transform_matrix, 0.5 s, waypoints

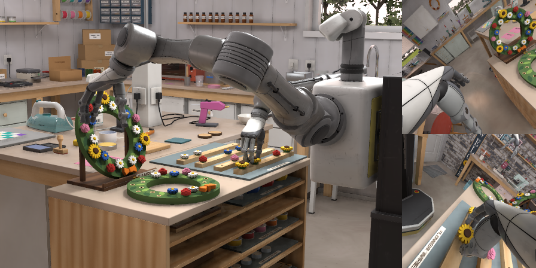R 504 -277 908, 0 0 -100, 0 100 0, 50, tips 13 18 134, 26 84 135, 6 84 136, -11 43 71. L 523 497 1152, 0 0 -100, -100 0 0, 104, tips 9 10 133, 25 -112 135, 6 -113 135, -11 -113 131. Base. Camera -546 1704 1421, 53 -82 -19, -84 -54 1
right matrix: -1.000 -0.001 -0.001 0.504 -0.001 1.000 -0.002 -0.277 0.001 -0.002 -1.000 0.908; gripper: 0.050; thumb: 0.013 0.018 0.134; index: 0.026 0.084 0.135; middle: 0.006 0.084 0.136; ring: -0.011 0.043 0.071
left matrix: 0.000 -1.000 -0.002 0.523 -1.000 0.000 0.000 0.497 0.000 0.002 -1.000 1.152; gripper: 0.104; thumb: 0.009 0.010 0.133; index: 0.025 -0.112 0.135; middle: 0.006 -0.113 0.135; ring: -0.011 -0.113 0.131
base: 0.000 0.000 0.000

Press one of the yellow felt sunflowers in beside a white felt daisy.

right matrix: -1.000 -0.001 0.001 0.504 -0.001 1.000 -0.003 -0.277 -0.001 -0.003 -1.000 0.905; gripper: 0.026; thumb: 0.014 0.021 0.133; index: 0.026 0.081 0.135; middle: 0.007 0.078 0.136; ring: -0.011 0.044 0.071
left matrix: 0.000 -1.000 -0.002 0.523 -1.000 0.000 -0.001 0.497 0.001 0.002 -1.000 1.152
